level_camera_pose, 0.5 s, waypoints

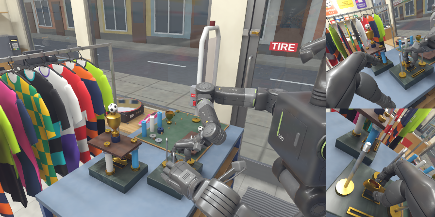R 70 608 792, -20 98 1, -81 -17 56, 17, tips 16 30 125, 24 61 126, 6 63 125, -10 43 56, -22 42 51. L 72 469 519, 8 82 56, 66 38 -65, 96, tips 15 12 123, 21 -106 124, 4 -106 125, -13 -107 122, -28 -104 102. Base. Camera 1606, 0 40 91, 100 0 0
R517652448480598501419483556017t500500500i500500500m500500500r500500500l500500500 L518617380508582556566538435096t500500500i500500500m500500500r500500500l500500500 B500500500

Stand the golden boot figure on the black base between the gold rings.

R518653448480598501419483556002t502521493i498488496m499492496r500499500
